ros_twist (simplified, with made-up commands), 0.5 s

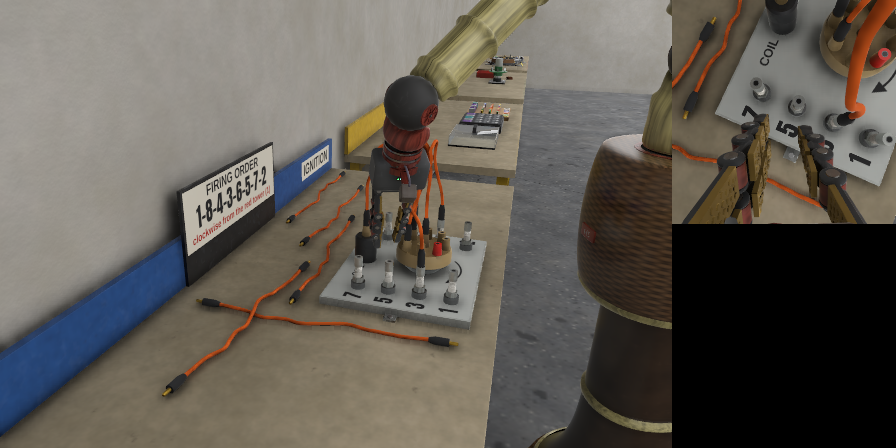R 669 171 172, 5 -38 -92, -99 -11 -1, 27. Base. Camera 787 1130 572, -2 -93 -37, -100 2 1

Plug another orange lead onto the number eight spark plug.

twist: {linear: {x: 0.155, y: -0.206, z: -0.021}, angular: {x: 0.36, y: 0.00, z: -0.45}}
gripper: {position: 0.027}
cmd_vel: {linear: {x: 0.000, y: 0.000}, angular: {z: 0.000}}
